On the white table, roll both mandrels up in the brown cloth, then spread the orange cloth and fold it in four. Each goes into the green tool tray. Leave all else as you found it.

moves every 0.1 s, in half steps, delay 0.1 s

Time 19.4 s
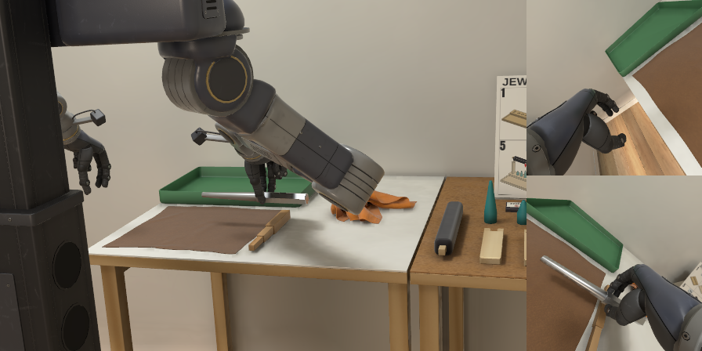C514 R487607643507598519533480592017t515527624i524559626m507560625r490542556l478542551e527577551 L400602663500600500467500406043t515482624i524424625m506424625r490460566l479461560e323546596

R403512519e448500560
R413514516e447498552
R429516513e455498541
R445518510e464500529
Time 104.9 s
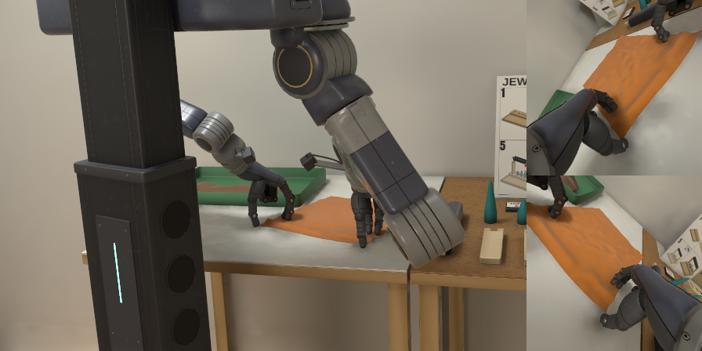C514 R546623610501600501539499592060t515509624i524584625m506584626r490540566l478540559e554588510 L498623650501600500412501453060t515491624i523416625m506416625r490460566l478460559e411546677

R500478498 L500474502
R502464502m500499500 L504460504t500494500i500505500m500506499e511460511
R502464506m500501499 L506462504500498500500
R511472517500504500500t500505500i500495500m500494499 L517472517500490500500i500505500
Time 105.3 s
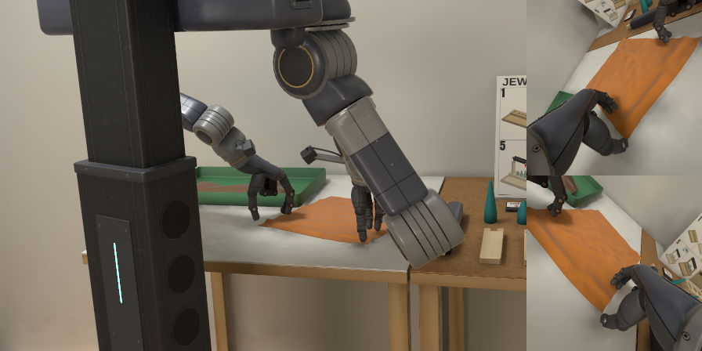C514 R547618611500600500539500592059t515509624i524584625m506582626r490540566l478540559e554590513 L499617651500600500412500452054t515488624i523418625m506420625r490460566l478460559e412540678

R525478538500514500500 L537480536500478500500t500499500i500501500m500501500
R536486558500520500500t500505500i500495500m500495500 L549488549500468500500t500495500i500503500m500503500l501500500
R541496567500524500500t500504500i500496500 L554496552500466500500t500498500m500501500l501500501e559520512
R543506569500526500500t500504500i500498500m500498500 L552504553500466500500t500495500i500503500m500502500l501500500e557520510
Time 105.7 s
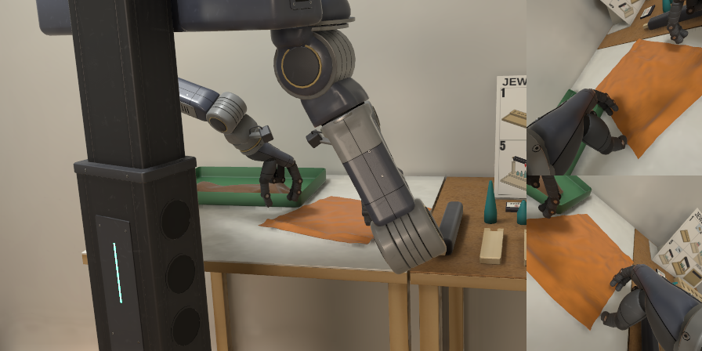C514 R553614620500600500549500587049t515514624i524579625m506577625r490540566l478540559e548598530 L507614659500600500422500437046t515484624i523422625m506424625r490460566l479460559e421542681

R543512567502526498500t500502500i500498500m500499500 L550512551502466500500t499500500i500501500m500499500e557526506
R534510552502520498500t500505500i500497500m500498500 L539512535502474500500
R516504525t499500500i500499500m500501500 L519506515500488500500t500501500
hold
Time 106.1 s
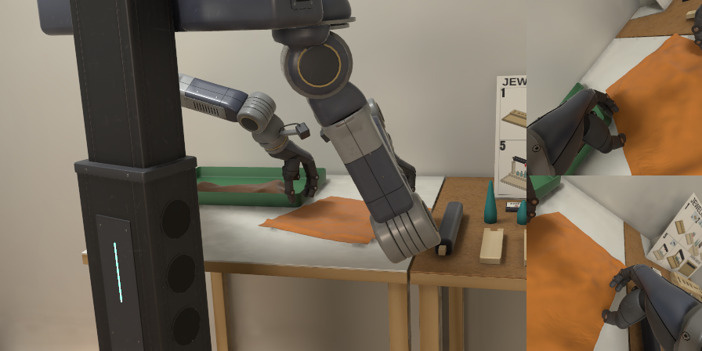C514 R561617633499600499562501578042t516518624i524576625m506575625r490540566l478540559e553597541 L517616668500600500437499422044t515483624i523424625m506423625r490460566l479461559e431546681

Ri500501500 L496498498502500498500
Rt500499500
hold
R502508500 L502508498
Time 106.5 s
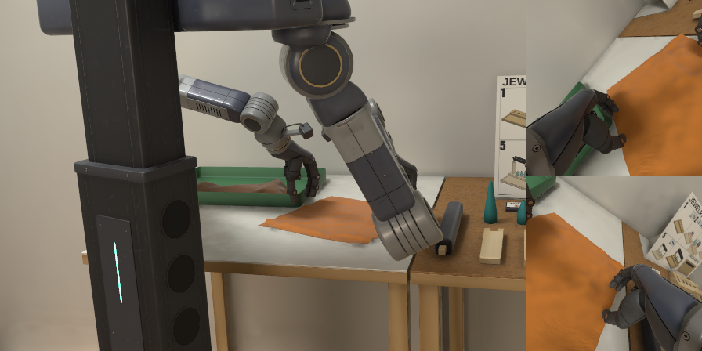C514 R560616633500600500562500578045t515517624i524576625m506577625r490540566l478540559e553597541 L516616668500600500437500422044t515483624i523424625m506423625r490460566l479461559e430547681

R502522500 L502522500
R500532500 L500532500
R498536500 L500536500
R500528500 L500528500e506512498
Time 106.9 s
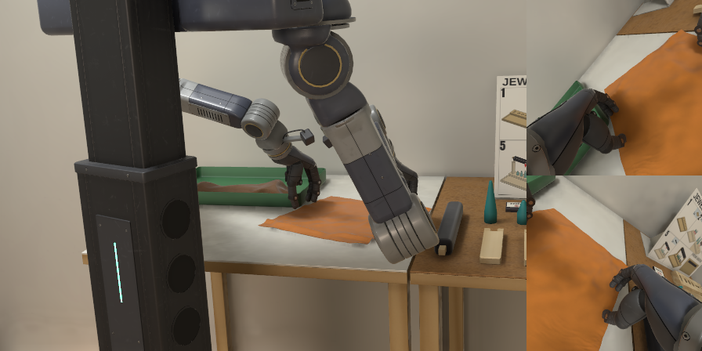C514 R561623633500600500562500578045t515517624i524576625m506577625r490540566l478540559e549598539 L517622669500600500437500422044t515483624i523424625m506423625r490460566l479461559e430551680

hold
R500508498i500501500 L498506498
hold
Lt500501501m500500501
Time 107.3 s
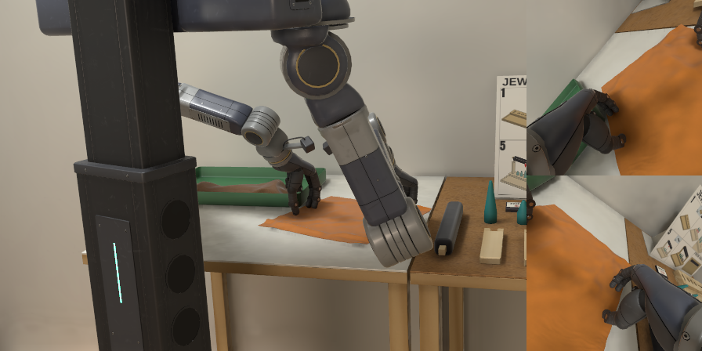C514 R561623633500600500562500578045t515517624i524576625m506577625r490540566l478540559e549599538 L517623669501600500437501422044t515483624i523424625m506423625r490460566l479461559e431551680

Rt500505500i500495500m500496500 Lt500496500i500505500m500504500
hold
R500506498m500496500 Lt500495500i500505500m500505500
Rt500505500i500495500m500496500 Li500505500m500504500
Rm500496500 Lt501496500i500505500m500504500
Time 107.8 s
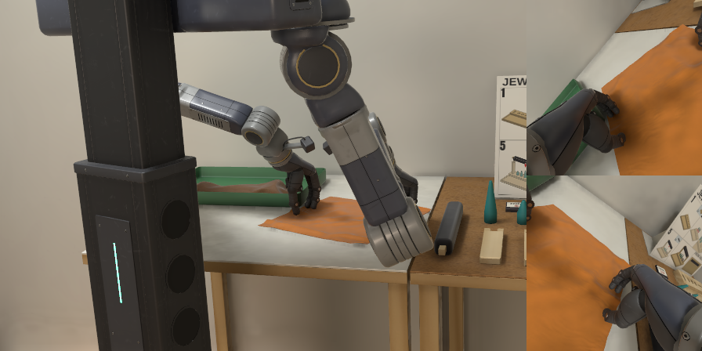C514 R561623633500600500562500578037t515520624i524571625m506572625r490540566l478540559e549599538 L517623669501600500437500422037t514480624i523429625m506428625r490460566l479461559e431551680

Rt500504500i500495500m500496500 Lt501495500i500505500m500504500
R500504498t500505500i500495500m500496500 Li500505500m500504500
Ri500495500m500496500 Lt501495500i500505500m500504500
R500506500t500505500i500495500m500496500 Lt500495500i500505500m500504500
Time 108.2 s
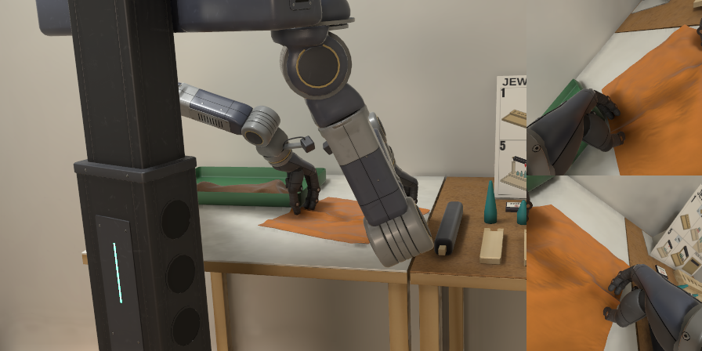C514 R561623633500600500562500578028t515523624i524566625m506567625r490540566l478540559e549599538 L517623669501600500437500422029t515478624i523435625m506433625r490460566l479461559e431550680

Rt500505500i500495500m500496500 Lt500495500i500505500m500504500
Rt501505500i500495500m500496500 Lt500494500i500505500m500504500
R500506498t501506500i500495500m500496500 Lt500494500i500505500m500504501
Rt501506500i500495500m500496500 Lt501494500i500506500m500504501
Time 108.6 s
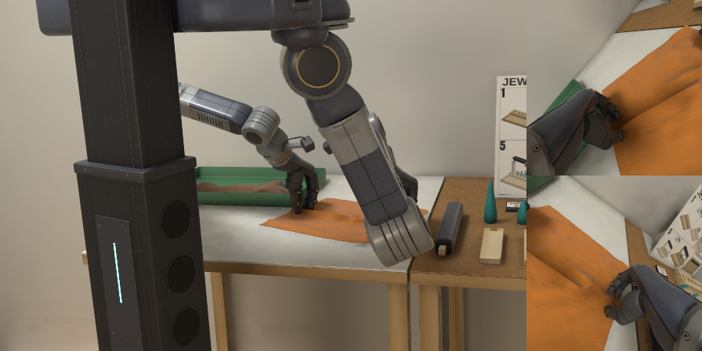C514 R561623633500600500562500578018t515527625i524559625m506561625r490540566l478540559e549599539 L517623668501600500437500422018t514473625i524441626m506439625r490460566l479461559e431550680

Rt500506500i500495500m500496500 Lt501493500i500506500m500505500
R500508500t500506500i500495500m500496500 Lt501493500i500506500m500505500
Rt500506500i500495500m500496501 Lt500493500i500506500m500505500
Rt501507500i500494500m500496501 Lt501492499i500506499m500505500
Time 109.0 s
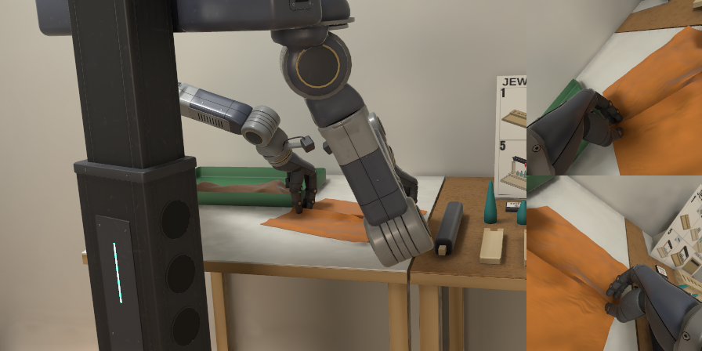C514 R561623633500600500562500578009t514531625i524554626m506557625r490540566l478540559e549599539 L517623668501600500437500422008t515468625i524447626m506444625r490460566l479461559e431550680

Rt501501499i500494499m500495500 Lt500492499i500506498m500505500
Ri500494498m500494499 Lt501492499m500505500
Rm500494500 Lm500505500
R500506498m500495500 L498506500t501496499i499500500m500501500
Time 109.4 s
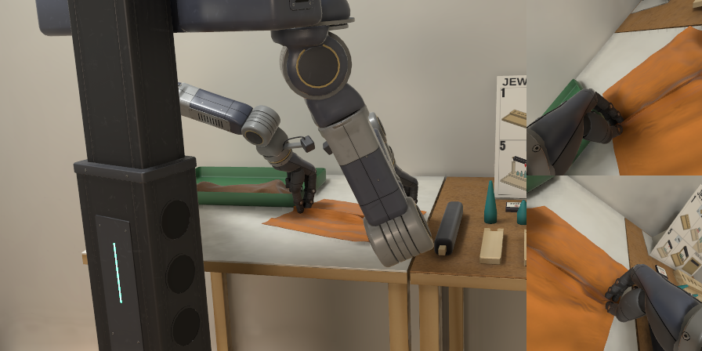C514 R561623633500600500562500578001t515532624i524548624m506549625r490540566l478540559e549599539 L517623668501600500437500422000t515465625i524451625m506450626r490460566l479461559e431550680

Rt500501500i499502501m500501500 L498506500t501489497i498503499m500504498
R498506498t501508499i498499500m500499499r500500499l501500499 Lt502482494i497507498m499506496r500500497l500500497
Rt501515496i497495498m499496497r500500497l501500497 Lt502479492i497509496m499508495
Rt502518494i498492497m499493496 Lr500500497
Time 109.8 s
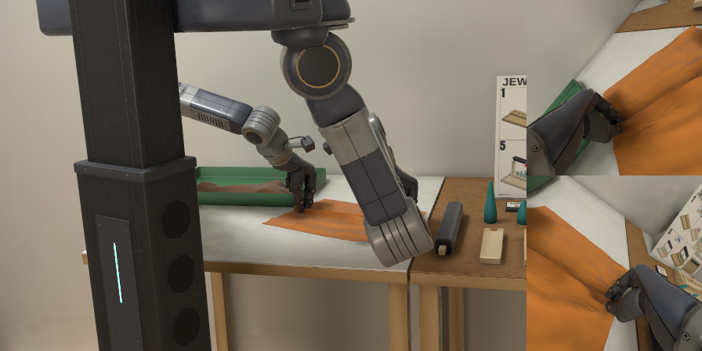C514 R561623633500600500562500578000t515535624i523548625m506549625r490540564l479540557e549599538 L517623668501600500437500422000t514463625i523451625m506450625r490460563l479460557e431550680

Rr500500497 Li498508497r500500497l500500498
Ri498492497r500500497l500500498 Ll500500498
Rt502517495m499492497l500500498 L498506500r500500497l500499498
Rr500500497l501501498 Lr500500497l500499498
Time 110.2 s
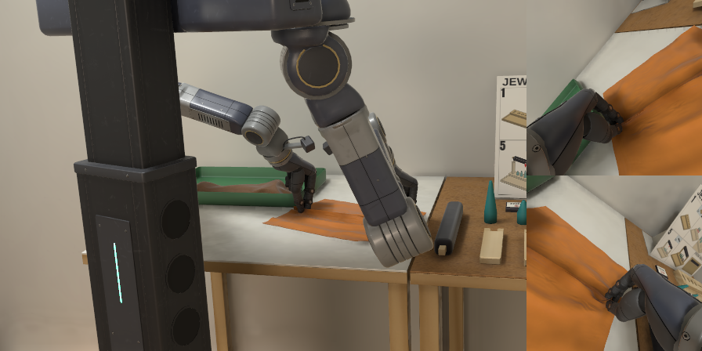C514 R561623633500600500562500578000t515535624i524547625m506549625r490540561l479540555e549599538 L517623668501600500437500422000t514464625i524452625m506450625r491460560l479460555e431550680

R500506498t502518494r500500497l501501498 Ll500499498
Ri497492497m500492496l500501498 Lr500499498l500499498
R500500498r500501498l500500498 L498498500l500499498
R500464494l500500498 L496464496
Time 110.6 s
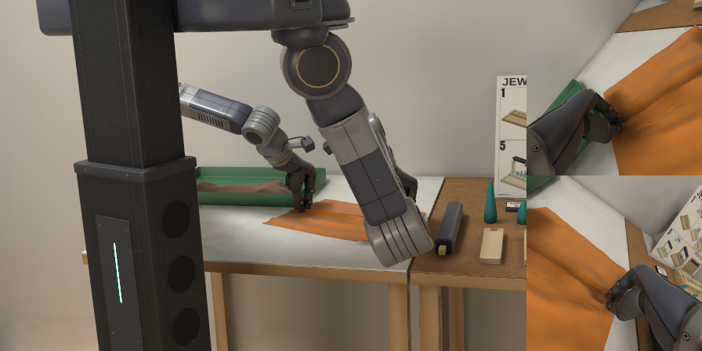C514 R561623633500600500562500578000t515535624i523548625m506548625r490540558l479541553e549599539 L517623669501600500437500422000t515463625i524452625m506450625r491460558l478459552e431550680

R497422490r500501499l500501498 L495422492r499499499e497454510
R493400484r499501499 L493400486
R489400479 L489400479r499499499
R482400469r500501499e549470537 L482400467r500498499e498450506
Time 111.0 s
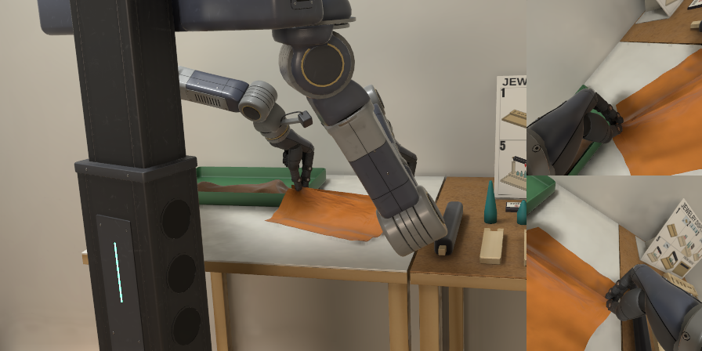C514 R559602630500600500562500578000t515536624i523547625m506548625r490541557l478542551e557594544 L515602665501600500437501422000t515463625i524452625m506450625r490459557l478458551e429541682

R477402461r500501499e549466539 L477404461e500448506
R479422463r500502499 L479422463e504462502
R486450475 L486450475e506478500
R508504505 L508504503498500502500e506502502
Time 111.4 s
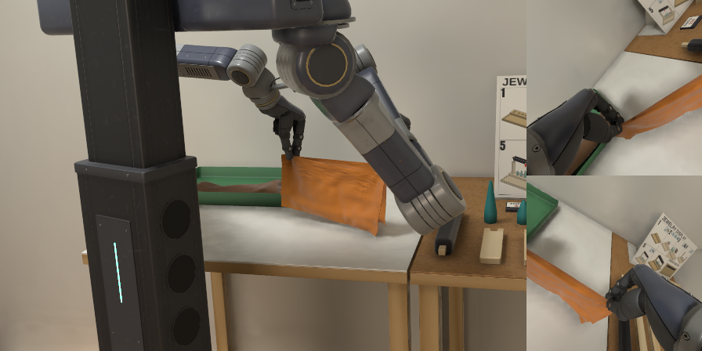C514 R556588624500600500562500578000t515536624i523547625m506548625r490543556l478542551e565589551 L512588659501600500437501422000t515463625i524452625m506450625r490457556l478458551e429532683

R531554536496500502500 L531554536496500504500e510524501
R544578553492502507500 L544576553492500507500e520536499
R546576559491500509500 L546576559490500507500e524532498
R546572559489500509500 L546572559488500507500e530528498
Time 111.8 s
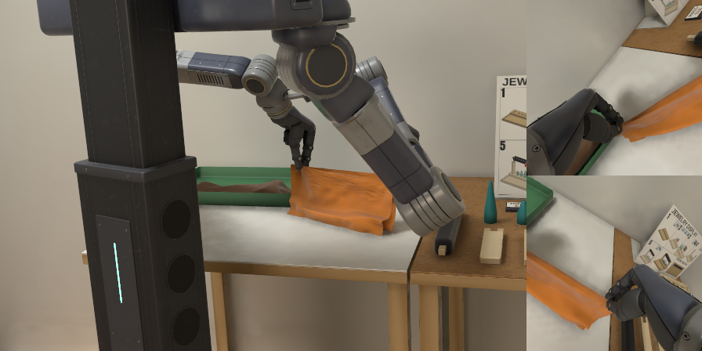C514 R564601634496600495563507578000t515536624i523547625m506548625r490543556l478542551e564590550 L520601669496600495437494422000t515463625i524452625m506450625r490457556l478458551e433538683

R546566557491500509500 L544566557489500509500e538526497
R544556553490500507500 L542556553491500509500e540522497
R542548551492500507500 L540548551492500507500e540524495
R540542549492500507500 L540542549492500505500e542518495
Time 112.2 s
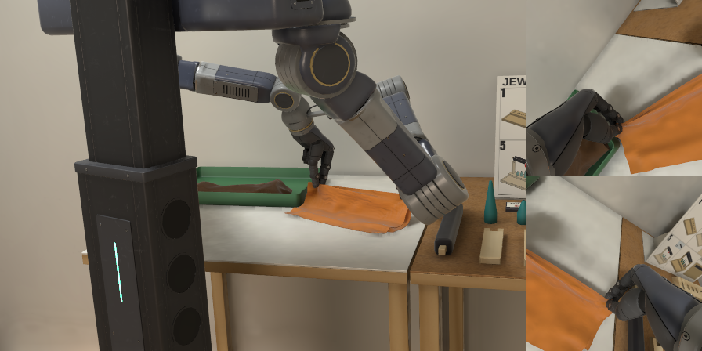C514 R573614645489599486562517577000t515536624i523547625m506548625r490543556l478542551e567586558 L529614681489599487438483423000t515463625i524452625m506450625r490457556l478458551e442543682

R537538546492500507500 L537538546490500507500
R535532544492500507500 L535532544492500507500
R533526540492500507500 L531524540492500505500t502480493
R520514525t501510497i500498499m500498498r500499502l500499501 L518514523t502487495i499502499m500502498r500501502l500501501
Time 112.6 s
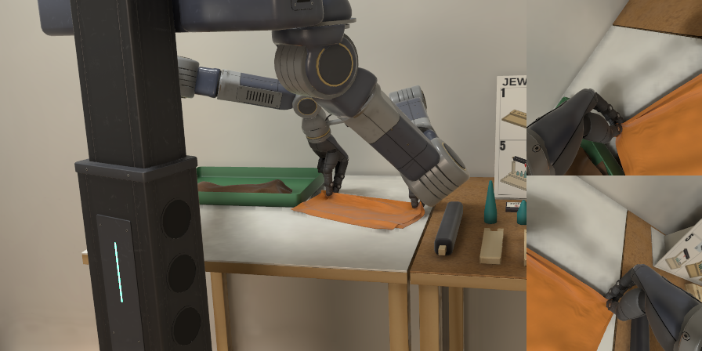C514 R582622655483596479560527575000t515536624i523548625m506548625r490543556l478542551e570580567 L537622691484597479439474425000t515463625i524452625m506450625r490457556l478458551e451546680

Rt501499500i501510501m500510500r500499504l501498506 Lt501499499i500491501m500491500r500501504l501503503
Rt500492500i501515500m500517500r500498508l501498505 L498498498502500500500t500508499i501484501m500484500r500501506l501502507
Rt500489501i500517501m500517500r500499505l501498507 Lt500510500i501482501m500484501r500501505
Ri500512500m500510500 Li500486499r500500502
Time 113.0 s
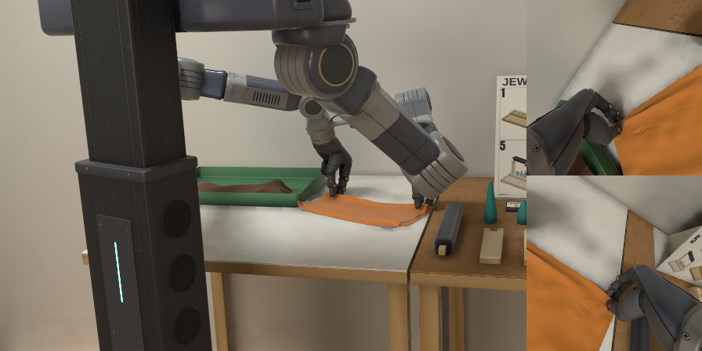C514 R582622656484597480560526575016t515531624i524561625m506563625r490541563l479539557e570579568 L537622691484597480439474425015t515469624i524440627m506437625r490459562l479461557e452547680

Rt500496500r500500502l500500503 Li500494499m500497501r500500502l500500502
Rt500499500r500500502 Lr500500502
Rr500500502 Lm500501500l500500501
Lr500500502
Rr500499501
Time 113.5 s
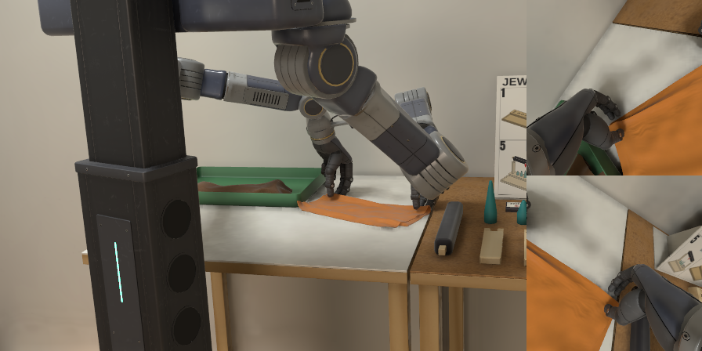C514 R582622656484597480561526575025t515527624i524566625m506566625r490540566l479539560e570580568 L538622691484597480439475425025t515473624i524434626m507434626r490460566l479461559e452547680

Lr500501501
Lr500501501
hold
hold
L498498498
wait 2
R499468492 L502466494t500503500i500496500m500496500
R501440486t500496500i500506500m500505500 L503440488500502500500t500510500i500489500m500489500e500468506
R503436480504500498500t500487500i500513500m500513500 L503446484500514498500
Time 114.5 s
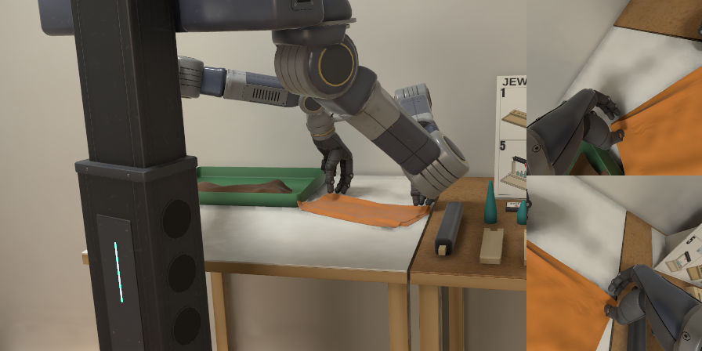C514 R582616655484597480561526575026t515526624i524568625m506567625r490540566l479539560e571578568 L538616690484597480439475425032t515477625i524430626m507429626r490460566l479461559e452543681

R502450474506500496500t500479500i500520500m500521500 L505466482500528496500
R504458468508500493500t500477500i500522500m500523500e512502473 L507478481500534494500
R505460464508500493500 L507482481501534492500
R507462455508500493500 L507484479501534492500
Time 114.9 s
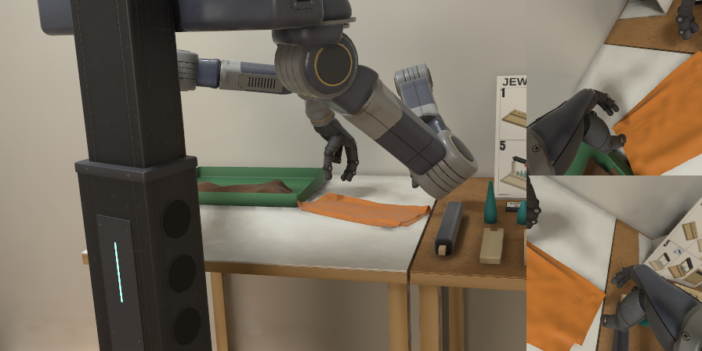C514 R583606648488598485562519576075t515502625i524592625m506592625r490540566l479539560e573579562 L539610687484597484422478441045t515483624i524423626m507423626r490460566l479461559e448542682

R507464449508500493500t500497500m500502500 L507484479502534494500
R508466441506500496500 L506486477500536494500e494500500
R510470435506500496500 L507488479500536494500e494500500
R511474429508500493500 L505492480502534494500e496504500
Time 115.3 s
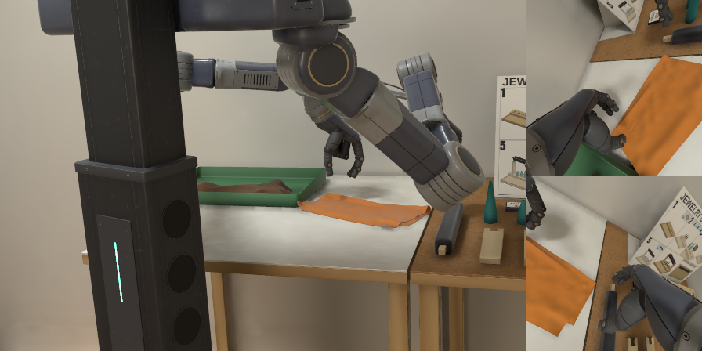C514 R585598634493599492562511577080t515499625i524594625m506594625r490540566l479539560e573582552 L541607682485598490407483467045t515483624i524423626m507423626r490460566l479461559e446542682

R511476425508500493500 L505494480502534494500
R512480419506500494500 L507494479499534492500
R514484413506500494500 L506494477499534492500
R515488405508500495500e455528427 L506498477502534494500
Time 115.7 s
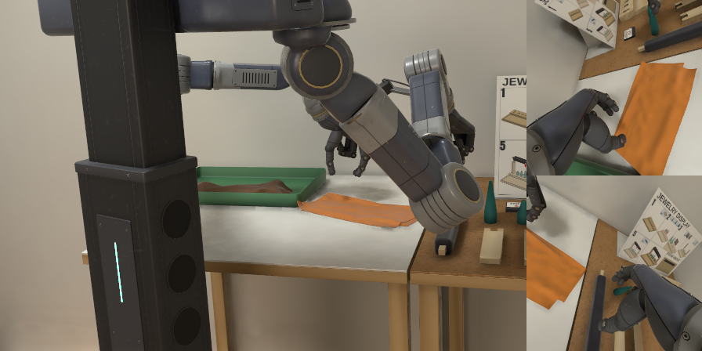C514 R589594617498600497563503578080t515499625i524594625m506594625r490540566l479539560e567588538 L543606678488599493401488492045t515483624i524423626m507423626r490460566l479461559e445545682

R516492407508500495500 L507498479502536494500
R510496441 L506500477500536494500
L506502477500534494500
R498500500 L507502479502534494500e512512495
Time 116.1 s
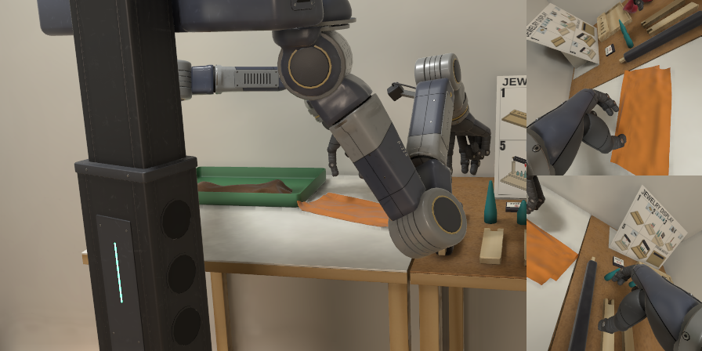C514 R591593606500600500563500578080t515499625i524594625m506594625r490540566l479539560e559593529 L545606674491600496401492515045t515483624i524423626m507423626r490460566l479461559e446549681

L507502479502534494500e514510495
L506502476502534494500e518512495
L506502476502536494500e516516493
L506504477499536492500e518516493
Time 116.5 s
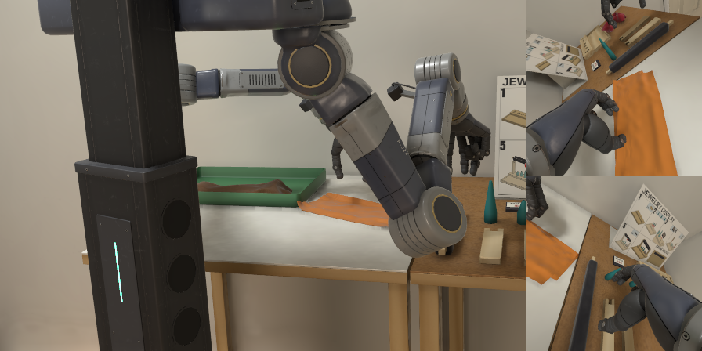C514 R590594606500600500563500578080t515499625i524594625m506594625r490540566l479539560e559592529 L547607669495600499408496540045t515483624i524423626m507423626r490460566l479461559e449551679

L507506479499534492500
L505508480502532494500
L505512482502528496500
L505532482500516498500
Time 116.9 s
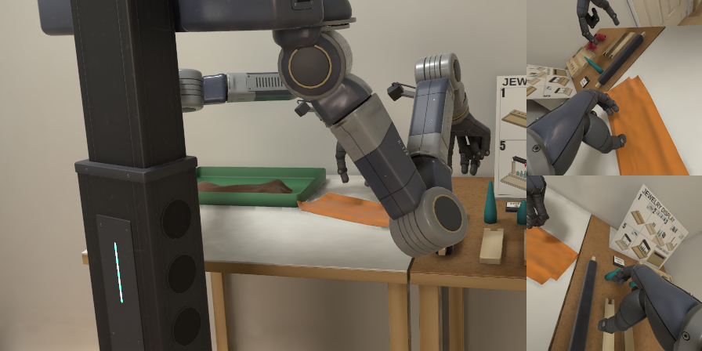C514 R590594607500600500563500578080t515499625i524594625m506594625r490540566l479539560e559592529 L549610665500600500421500562045t515483624i524423626m507423626r490460566l479461559e453554678

L503548486
L501536492
L500512496
hold
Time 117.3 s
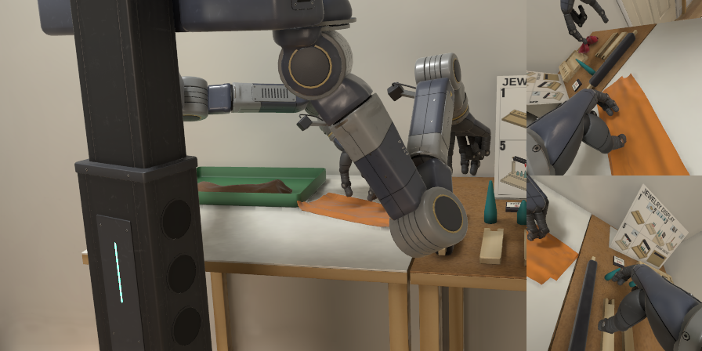C514 R591594607500600500563500578080t515499625i524594625m506594625r490540566l479539560e559592529 L549616663500600500422500562045t515483624i524423626m507423626r490460566l479461559e455558676

hold
L498514500500502500500
L498530500
L500536498500502498500e505514492
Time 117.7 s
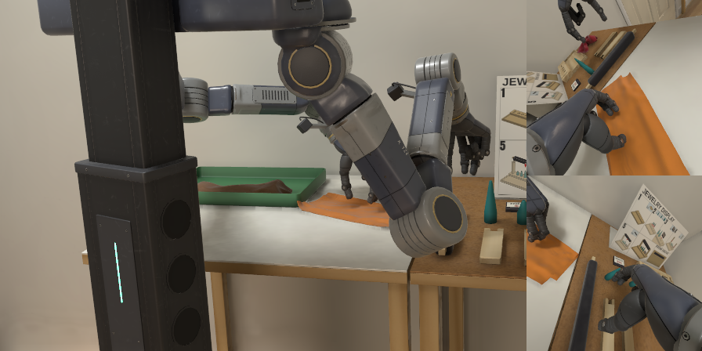C514 R590594606500600500563500578080t515499625i524594625m506594625r490540566l479539560e559592529 L549619663500600499422500563045t515483624i524423626m507423626r490460566l479461559e455560675

L500532496
L500518496500502500500
L498506498
hold
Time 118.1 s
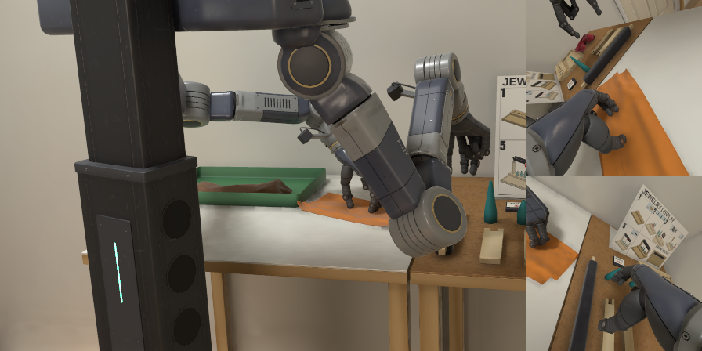C514 R590594606500600500563500578080t515499625i524594625m506594625r490540566l479539560e559592529 L550623663500600499423501564045t515484624i524424625m506424625r490460566l479461559e456561674

Lt501500500i500499500
Lt501495500i500504500m500504500
Lt500494500i500505500m500505500
hold
L496508500t500495500i500505500m500505500
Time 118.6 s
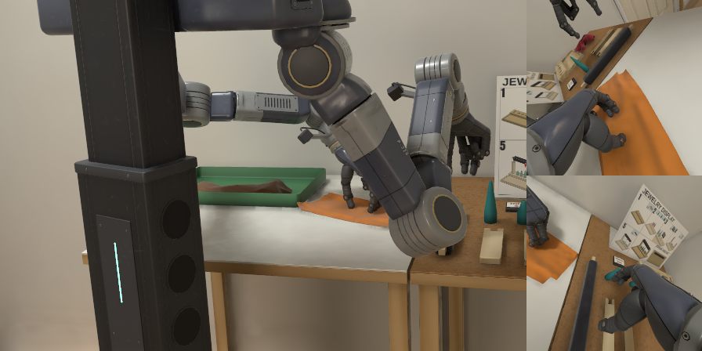C514 R590594606500600500563500578080t515499625i524594625m506594625r490540566l479539560e559592529 L550623663500600499423501564038t515480624i524427625m506428625r490460566l479461559e456561674

Lt500495500i500505500m500505500
Li500505500
Lt501495500i500505500m500505500
Lt501495500i500505500m500504500
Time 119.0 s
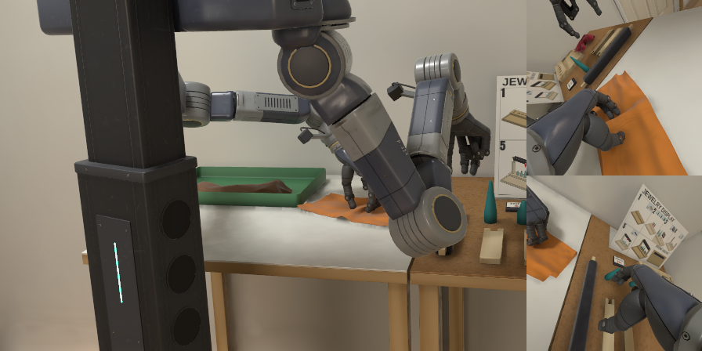C514 R590594606500600500563500578080t515499625i524594625m506594625r490540566l479539560e559592529 L550623663500600499423501564030t514477625i524432625m506433625r490460566l479461559e456561674

Lt501495500i500505500m500504500
Lt501494500i500505500m500504500
L498506498t500494500i500505500m500504500
Lt500494500i500505500m500504500
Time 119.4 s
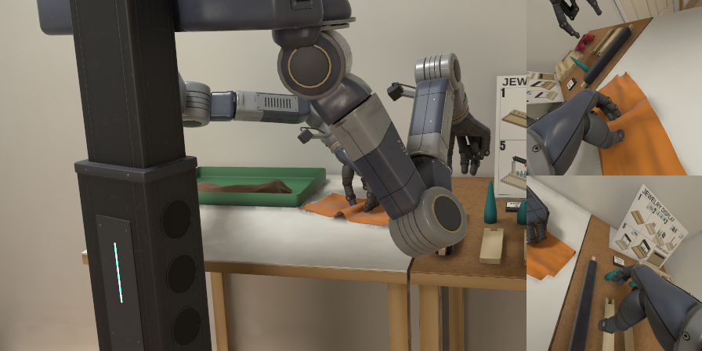C514 R590594606500600500563500578080t515499625i524594625m506594625r490540566l479539560e559592529 L550623663500600499423500564019t515472625i524438625m506438625r490460566l479461559e456561674

Lt500494500i500505500m500504500
L496508500t501494499i500505500m500504500
Lt501493499i500505500m500505500
Li500505500m500505500
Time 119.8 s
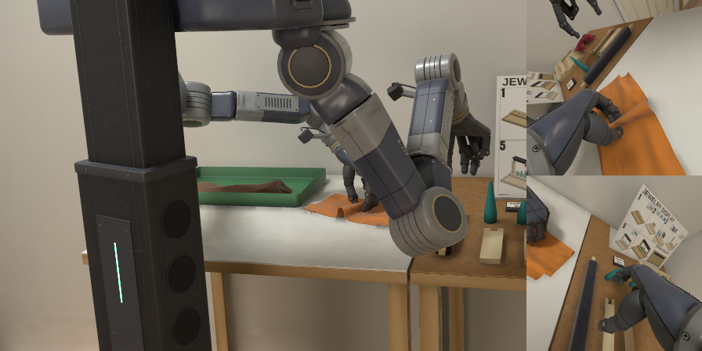C514 R590594606500600500563500578080t515499625i524594625m506594625r490540566l479539560e559592529 L550623663500600499423501564009t515467624i524444625m507443625r490460566l479461559e456561674

Lt500495500i500505500m500505500
Lt500495500m500505500
Lt500499500i499500500m500505500
Li499500499m500506500
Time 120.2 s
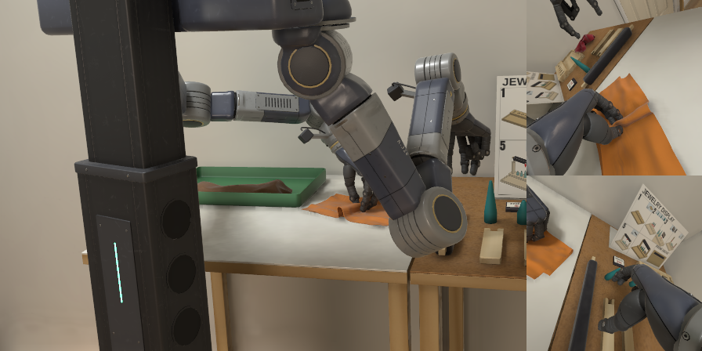C514 R590594606500600500563500578080t515499625i524594625m506594625r490540566l479539560e559592529 L550623662500600499423501564005t514467625i524446626m507447626r490460566l479461559e456561674

Lt501494499i499503499m499502499
L494508500t502487497i499507498m499503498r500500499l500500499
Lt502481494i498510497m499505496r500500497l500500497
L496508500t503478492i497511496m499508495l501500497
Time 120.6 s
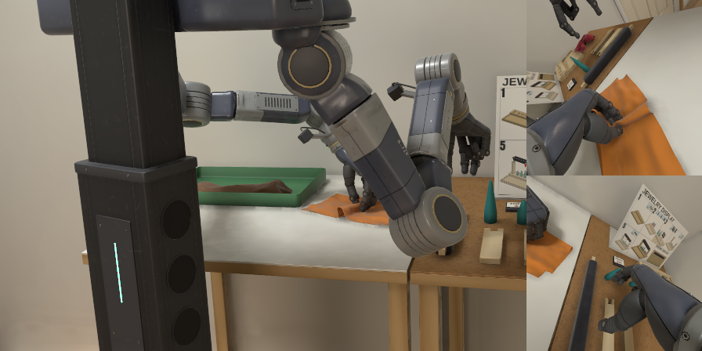C514 R590594606500600500563500578080t515499625i524594625m506594625r490540566l479539560e559592529 L550623663500600499423501564000t513464625i524449626m506449625r490460564l478461557e456561674

Lm499508496r500500497
Lr500500497l501499498
Ll500500498
Lr500500497l500500498
Lr500500497l500500498
L498494500l500499498
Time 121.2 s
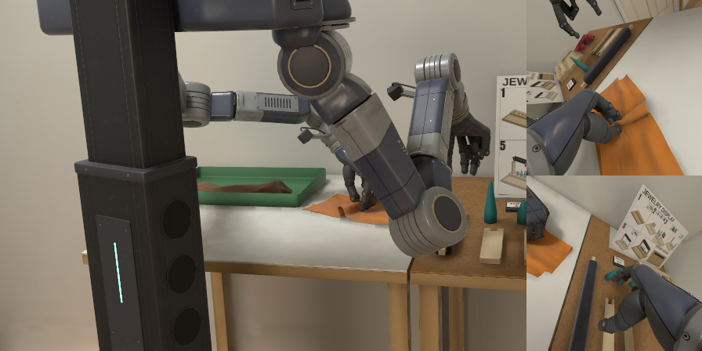C514 R590594606500600500563500578080t515499625i524594625m506594625r490540566l479539560e559592529 L550623662500600499423501564000t513464625i523449625m505449625r491460560l479460554e456561674

L498462500r500499497l500499498
L498428500l500499498
L496412500502496500500e491454521
L496408500502492500500r499499499l500499499e491450521
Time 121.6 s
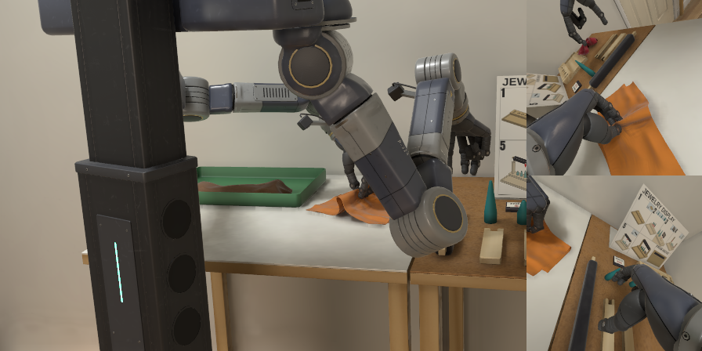C514 R591594607500600500563500578080t515499625i524594625m506594625r490540566l479539560e559592529 L550608663500600500422500562000t513464624i523450625m505448625r491459557l478459551e455555677

L492406507504482498500e481454519
L491404517506474496500r499498499e471450520
L488406527506470496500e469446518
L482414533506470498500e469450514
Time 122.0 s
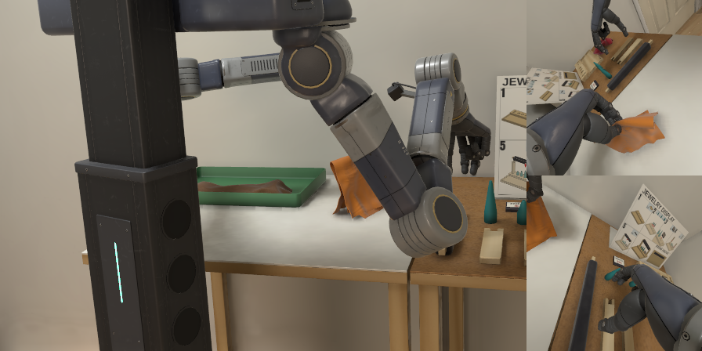C514 R590594607500600500563500578080t515499625i524594625m506594625r490540566l479539560e559592529 L548588668502600505411500546000t513464624i523450625m505448625r490457556l478458551e449544681

L481434537506470496500e469460510
L479454542508474495500
L477470546510484495500
L473482550512496497500
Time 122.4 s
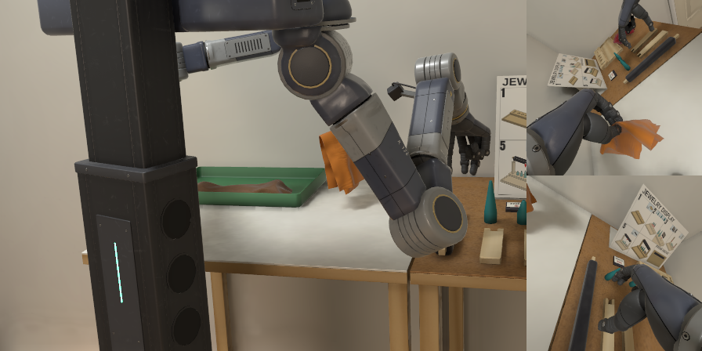C514 R590594607500600500563500578080t515499625i524594625m506594625r490540566l479539560e559592529 L544579676504599510405501532000t513464624i523450625m505448625r490457556l478458551e441537683

L466488556512500497500
L460490563512500497500e464496500
L457492567512500495500e460496499
L453492573512500495500
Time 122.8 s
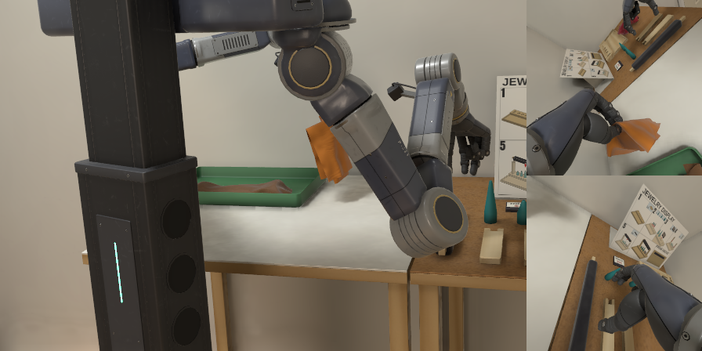C514 R590594607500600500563500578080t515499625i524594625m506594625r490540566l479539560e559592529 L537577690507598519405500532000t513464624i523450625m505448625r490457556l478458551e433537683

L449494578512500497500
L451498576510500497500
L469500546506500498500
L487498515
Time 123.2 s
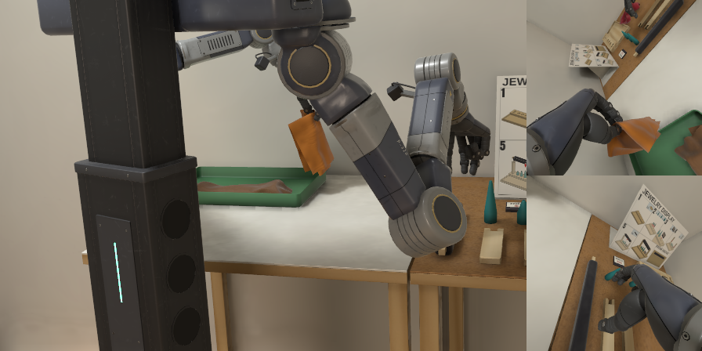C514 R590594607500600500563500578080t515499625i524594625m506594625r490540566l479539560e559592529 L527576706509596525405501532000t513464624i523450625m505448625r490457556l478458551e426539682

L498498498
hold
hold
hold
